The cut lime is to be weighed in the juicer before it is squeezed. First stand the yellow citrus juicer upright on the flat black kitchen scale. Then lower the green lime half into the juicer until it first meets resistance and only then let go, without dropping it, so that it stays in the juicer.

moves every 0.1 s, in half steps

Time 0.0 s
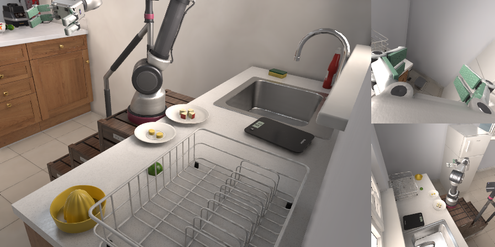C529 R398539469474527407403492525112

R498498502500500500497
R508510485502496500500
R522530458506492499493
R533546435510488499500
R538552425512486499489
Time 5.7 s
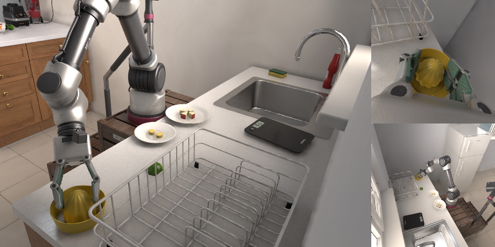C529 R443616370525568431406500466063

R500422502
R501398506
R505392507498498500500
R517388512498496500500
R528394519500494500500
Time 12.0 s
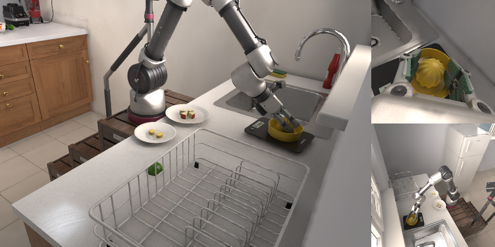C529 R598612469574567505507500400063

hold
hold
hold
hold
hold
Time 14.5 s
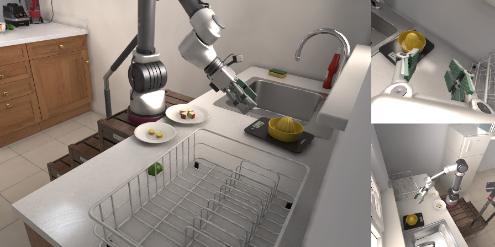C529 R554588454575564481477499403071

R394494457498528498500
R394494455498528500500
R394494455498530500497
R394492457498530498500
R392494457498528498496
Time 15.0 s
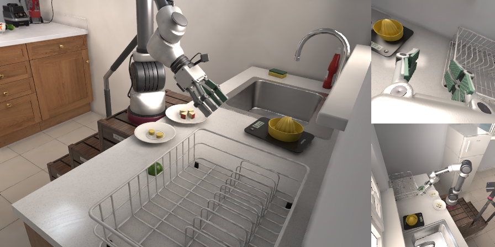C529 R523586442569561460451499413069

R392492457498528498500
R394494457498528498500
R394496457498530500500
R394500455498530500500
R396514456498528498500
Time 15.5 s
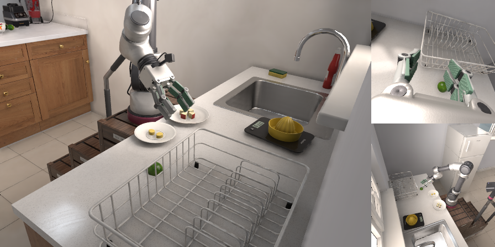C529 R498585432559559445432500426067

R404534456498526498497
R424562460498520500500
R447584467498516500500
R472590477
R491580487
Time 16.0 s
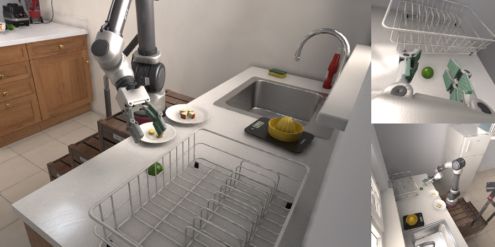C529 R479602421549557434420500440064

R498548496500502502500
hold
hold
hold
R500498502
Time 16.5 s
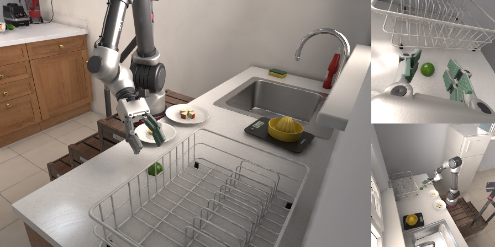C529 R478609420548557434420499441064

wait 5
R502496504
hold
R500496504
hold
hold
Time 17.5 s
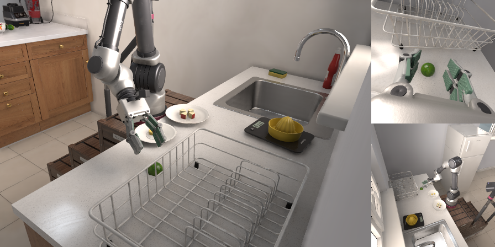C529 R479609420548557434420499441064

R511516491500500498500
R520534480
R520540480
R513534487
R509530493
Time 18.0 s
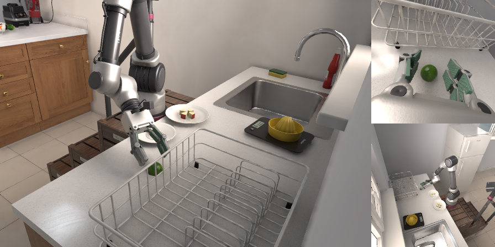C529 R483617416549557434419500441064

R505524494
R502514498
hold
hold
R500496504500500500477
hold
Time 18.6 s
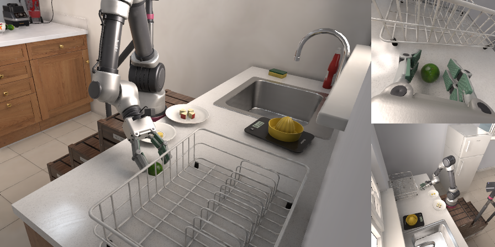C529 R483621415549557434419500441064

hold
hold
hold
hold
hold
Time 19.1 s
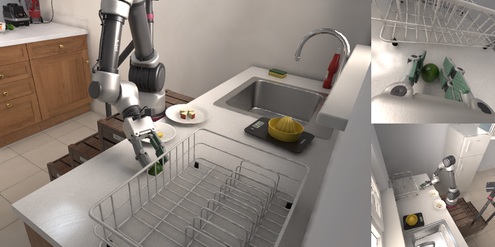C529 R483621415549557434419500441043

hold
R500460502500496502500
R502420502501492506500
R506396503503490508500
R510392503503488510500
